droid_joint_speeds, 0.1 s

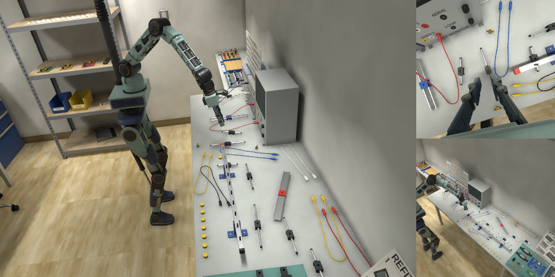R joints 28 45 -13 90 30 37 -53, 533 -338 162, 25 -1 -97, -11 -99 -2, 26. Torso joints 444. Base. Camera 457 -1773 994, -1 84 -55, 99 -6 -10

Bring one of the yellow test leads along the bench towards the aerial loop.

[0.36, 0.19, -0.14, -0.40, -0.16, 0.42, -0.09, 0.81, 0.000, 0.000, 0.000, 0.00]
